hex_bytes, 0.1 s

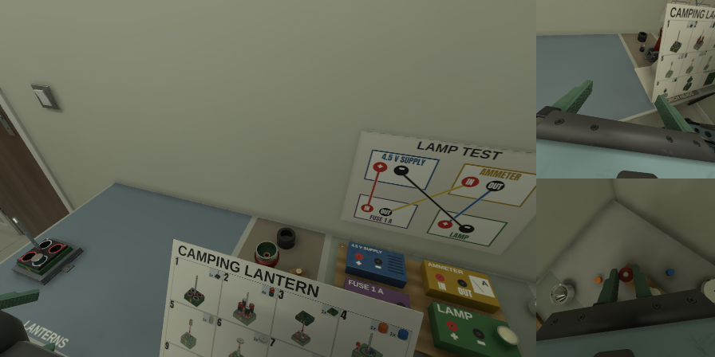R 771 543 164, 51 80 32, 54 -1 -84, 24. L -380 428 192, 58 53 61, 71 4 -71, 110. Base. Camera 627, 0 58 81, 100 0 0

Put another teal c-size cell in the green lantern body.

7FF755747864806775DE4800800800800800800000800800800
